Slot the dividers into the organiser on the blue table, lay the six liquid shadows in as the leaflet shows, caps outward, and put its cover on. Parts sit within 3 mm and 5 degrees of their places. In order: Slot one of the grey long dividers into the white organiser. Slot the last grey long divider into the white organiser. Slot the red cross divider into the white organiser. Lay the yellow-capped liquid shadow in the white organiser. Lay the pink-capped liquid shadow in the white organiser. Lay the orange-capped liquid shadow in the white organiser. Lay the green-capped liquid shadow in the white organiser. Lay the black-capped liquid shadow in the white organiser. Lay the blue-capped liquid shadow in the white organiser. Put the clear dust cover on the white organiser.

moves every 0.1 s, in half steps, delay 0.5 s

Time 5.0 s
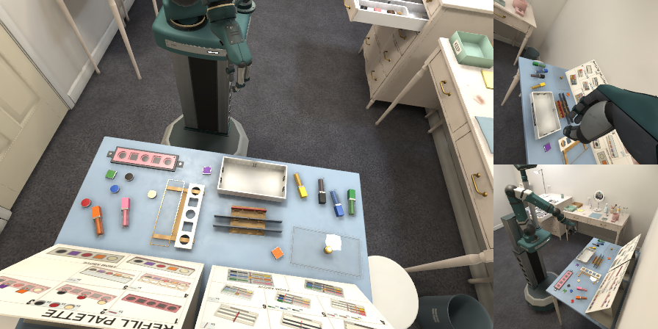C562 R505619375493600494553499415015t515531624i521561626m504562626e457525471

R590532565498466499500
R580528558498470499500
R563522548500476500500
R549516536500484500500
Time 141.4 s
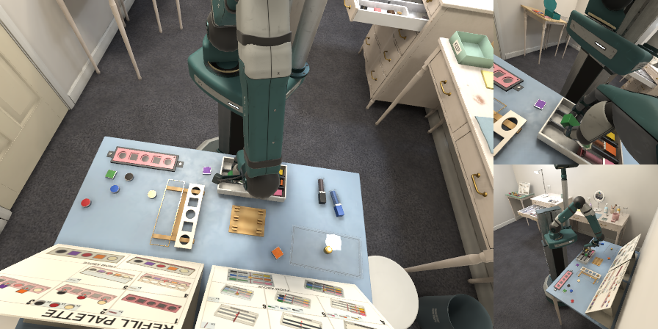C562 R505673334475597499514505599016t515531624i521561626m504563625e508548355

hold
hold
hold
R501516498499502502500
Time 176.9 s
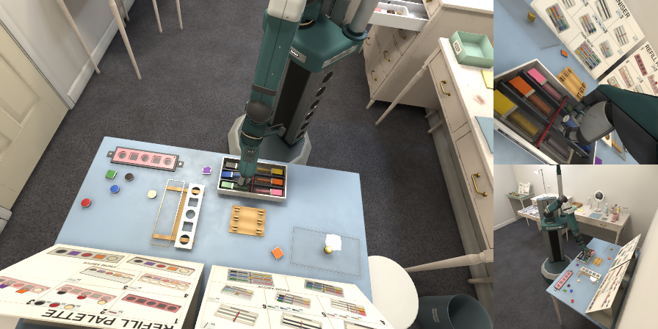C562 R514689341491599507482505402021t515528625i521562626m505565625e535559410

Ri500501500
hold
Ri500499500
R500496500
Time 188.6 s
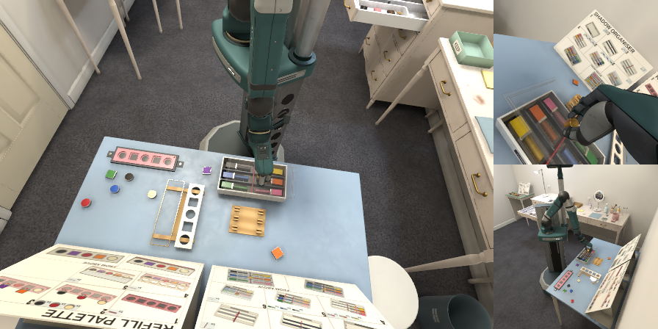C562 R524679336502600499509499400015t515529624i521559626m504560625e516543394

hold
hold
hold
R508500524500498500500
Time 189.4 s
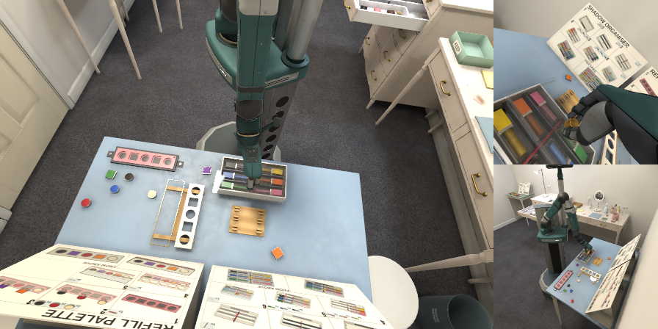C562 R519679334502600499508499400015t515529624i521559626m504560625e509543392

R512500530t500509498
R507500517
R504500506
hold
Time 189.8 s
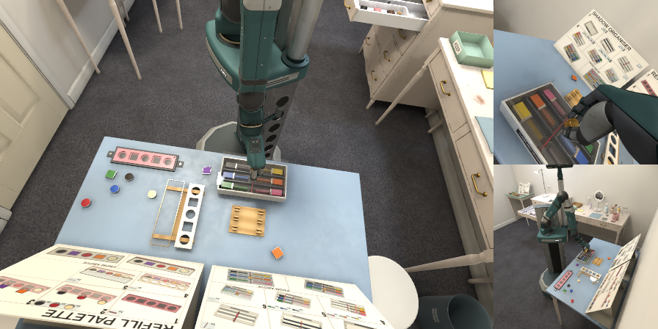C562 R522679343502600499511499401015t515529624i521559626m504560625e511542394

R502500501500500500500
hold
hold
hold
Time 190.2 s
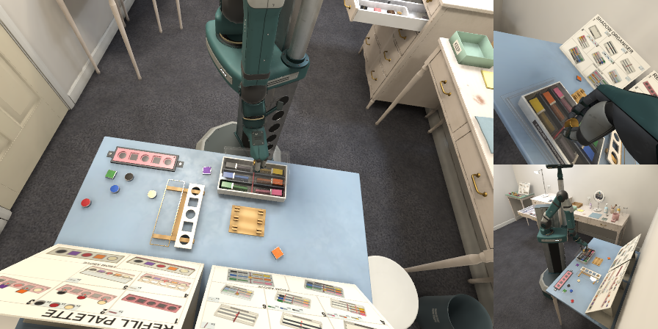C562 R524679349502600499514499401015t515529624i521559626m504560625e512541395

R498502486502502501500
R496506471
R496508464504504500500
R495508466
R496510476502502501500
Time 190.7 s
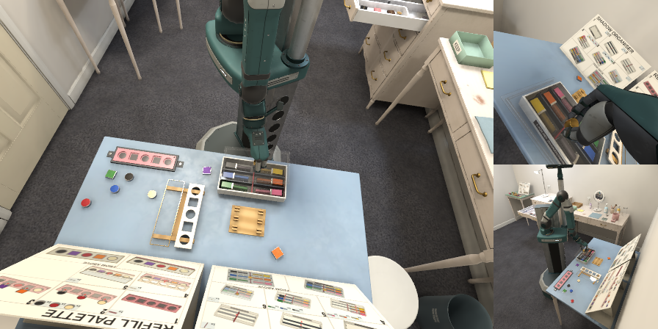C562 R524680349502600499514499401015t514529624i521559626m504560625e512541395

R497512487
R498512495
R498510499
R500508500
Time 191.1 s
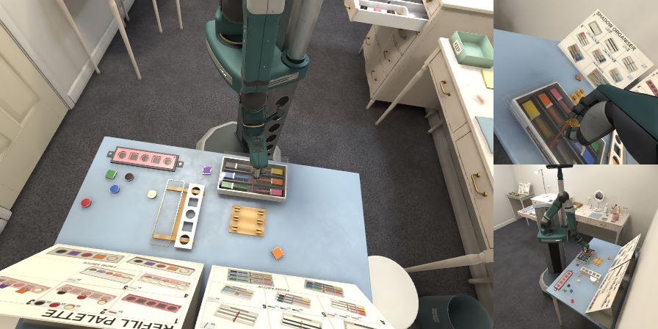C562 R524681343502600501512501401015t514529624i521559626m504560625e512543393

R500508500
R498506499
R496502498
R496502498500502500500
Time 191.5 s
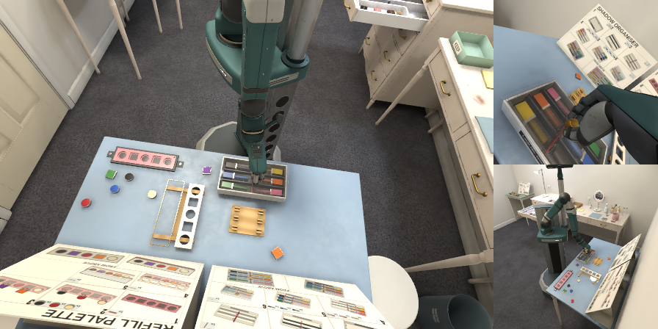C562 R523684341502600502512501401015t514529624i521559626m504560625e512545390

R495504497
R496502496t502510497
R497500496
hold
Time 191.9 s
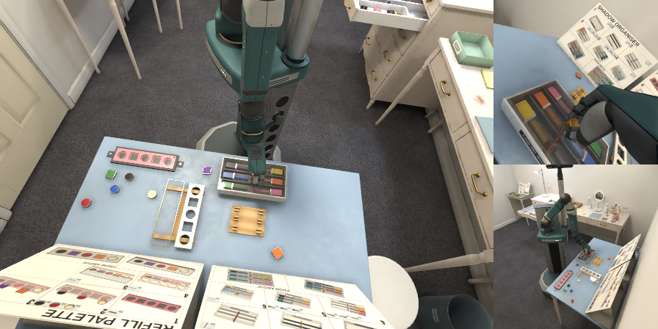C562 R523685341502600501511501401015t515528625i521558625m504559625e512546388

hold
R501500498
R502500501
hold
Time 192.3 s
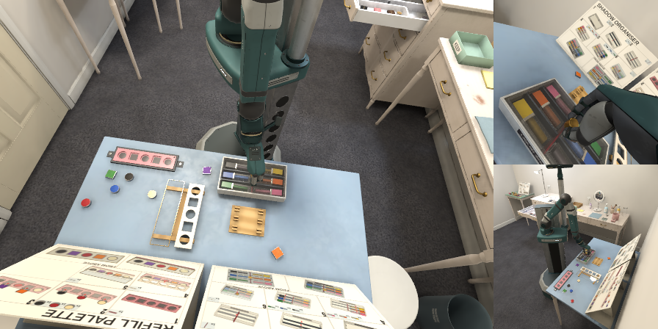C562 R522685340502600502511501401015t515528625i521558625m504559625e512547388

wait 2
R500500500t500505499i499497499m500499500
Rt500499500i500499500m500499500
Rt500498500i500502500m500502500
Rt500496500i500504500m500505500
Rt500491500i500514500m500509500
Rt500490500i500515500m500514500
Rt500496500i500510500
R500500500m500506500
Rt500502500
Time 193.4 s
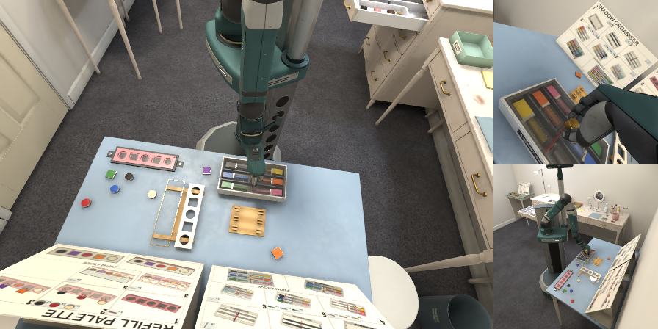C562 R522686340502600501511501401018t515526624i521559626m504559625e512547388

hold
R500484500
R500458500
R500428500
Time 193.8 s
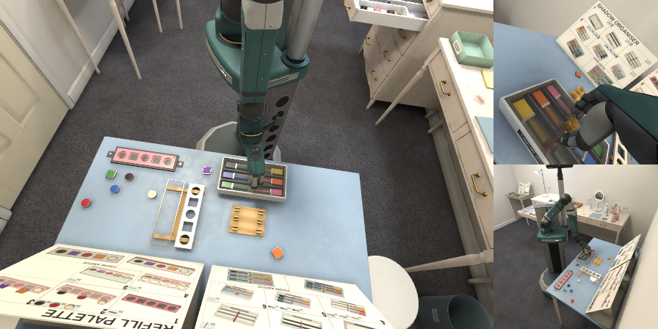C562 R522686340502600501511501401041t515518624i521574626m504574625e512547388

R499408502
R499402502
R500410500
R500428500
R500446500
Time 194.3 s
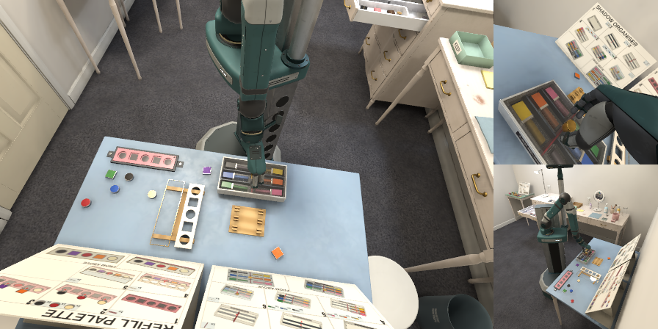C562 R523682340502600501511501401040t515519624i521574626m504574625e511544391

R500468500
R500486500
hold
hold
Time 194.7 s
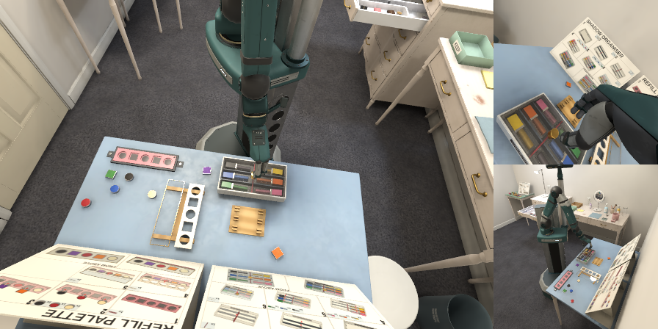C562 R522663340502600501511501401040t515519624i521574626m504574625e509533409

hold
hold
hold
hold
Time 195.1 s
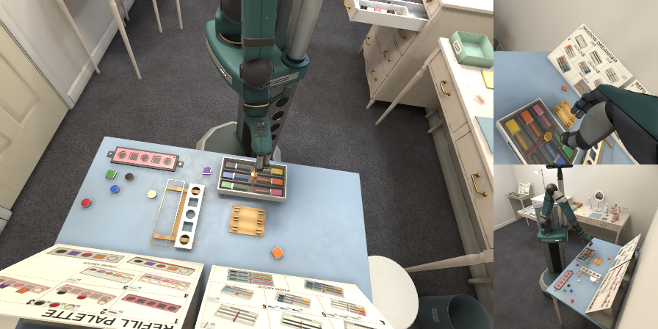C562 R522656340502600501511501401040t515519624i521574626m504574625e508530416

hold
hold
hold
hold
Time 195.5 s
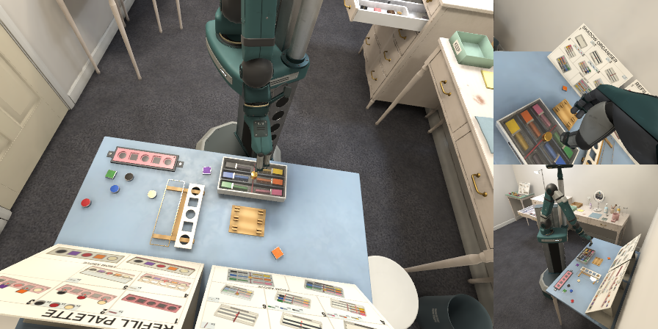C562 R522656340502600501511501401040t515519624i521574626m504574625e508530416

hold
hold
hold
hold
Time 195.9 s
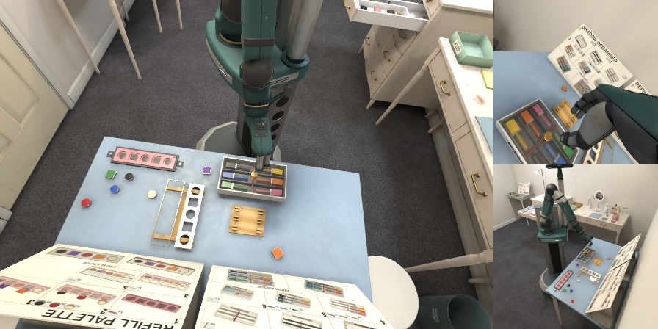C562 R522656340502600501511501401040t515519624i521574626m504574625e508530416

done
